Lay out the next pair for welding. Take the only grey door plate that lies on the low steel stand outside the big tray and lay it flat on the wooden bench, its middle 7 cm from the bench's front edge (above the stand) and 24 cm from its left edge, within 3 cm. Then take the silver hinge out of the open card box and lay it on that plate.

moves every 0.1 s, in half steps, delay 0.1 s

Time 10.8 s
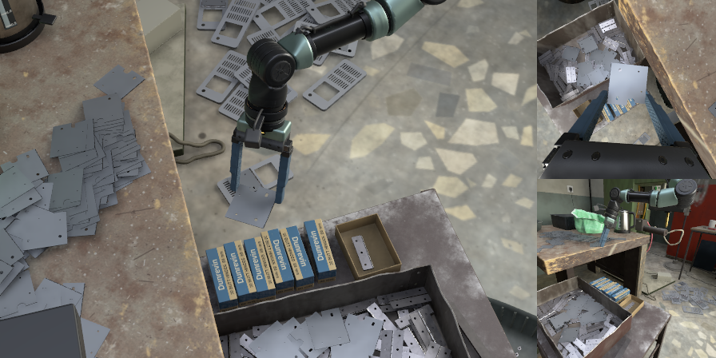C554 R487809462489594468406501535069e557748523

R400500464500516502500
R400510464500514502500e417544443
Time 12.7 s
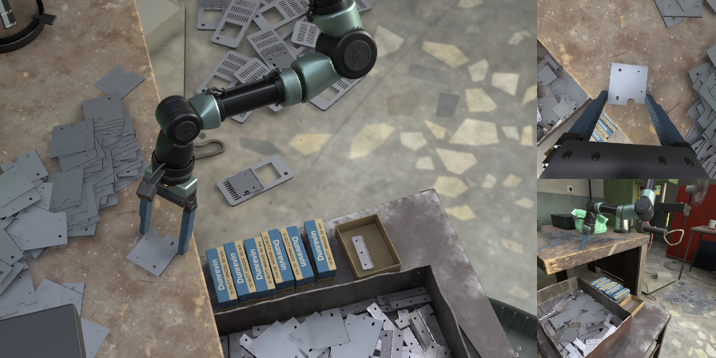C554 R449824448482594471415500552069e527764502

hold
hold
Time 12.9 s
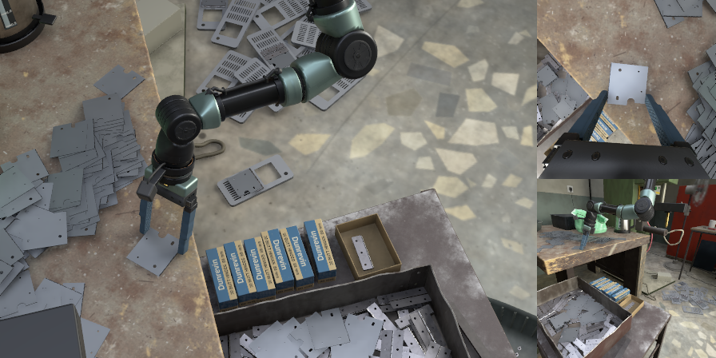C554 R449824448483594471415500552069e526764502

hold
hold
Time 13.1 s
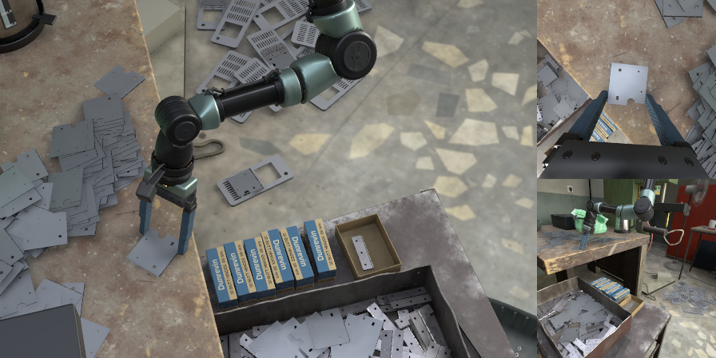C554 R449824448483594471415500552069e526764502

hold
R500500500500500500511
hold
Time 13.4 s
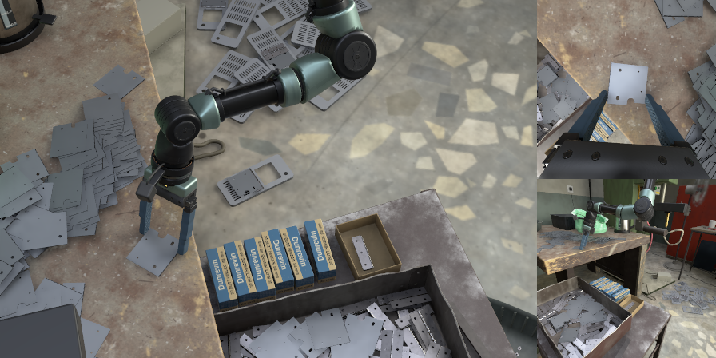C554 R449824448483594471415500552069e526764502

hold
hold
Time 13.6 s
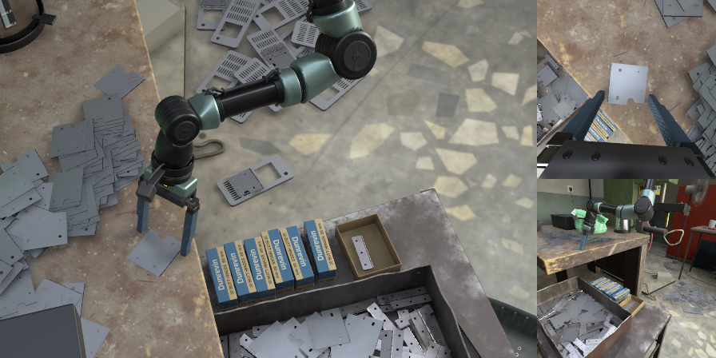C554 R449824448483594471415500552080e526764502

R500492500
R500474502
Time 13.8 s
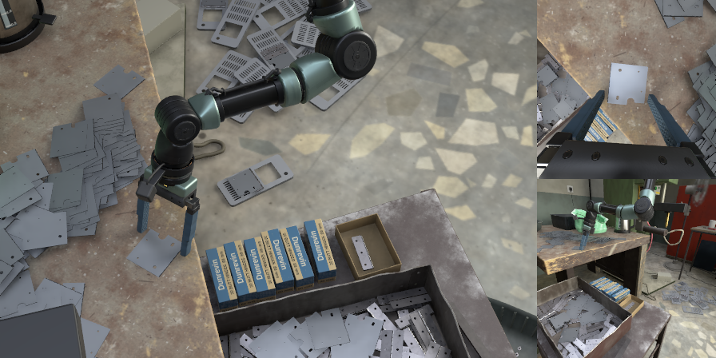C554 R449823448483594471415500552080e527764502

R512456505500498500500
R540446512500492500500
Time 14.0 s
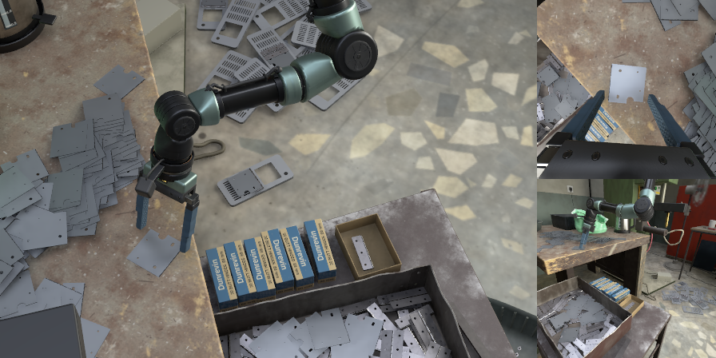C554 R450818449483594471414500552080e528763501

R569450519500488500500
R590468529502484500500
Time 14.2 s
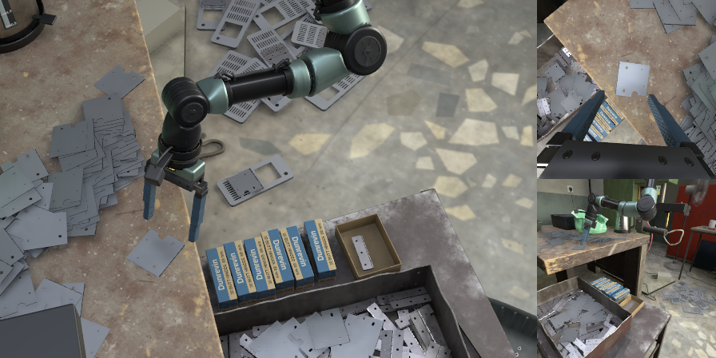C554 R455814450484594470413500549080e530762502

R599486532502482500500
R602496534500480500500
